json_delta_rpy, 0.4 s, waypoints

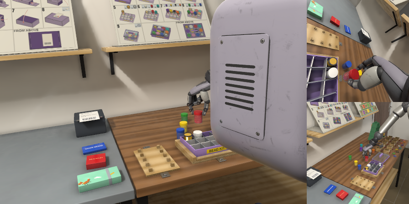R 459 -226 109, 0 0 -100, 87 49 0, 15, tips 12 19 104, 13 57 105, 6 38 55, -8 35 49. Base. Camera -136 309 367, 83 -50 -26, -53 -85 -7

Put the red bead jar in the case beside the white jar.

{"arm": {"position": {"x": -38.1, "y": -6.8, "z": -10.9}, "rotation": {"roll": 0.0, "pitch": 0.4, "yaw": 1.1}, "grip": 0.00, "thumb": {"thumb_x": 0.5, "thumb_y": 7.5, "thumb_z": -0.8}, "index": {"index_x": 0.8, "index_y": -7.2, "index_z": -2.2}, "middle": {"middle_x": 0.0, "middle_y": 0.1, "middle_z": 0.0}, "ring": {"ring_x": 0.0, "ring_y": 0.0, "ring_z": -0.1}}, "base": {"forward": -0.1, "left": 0.1, "turn_left": 0.0}}
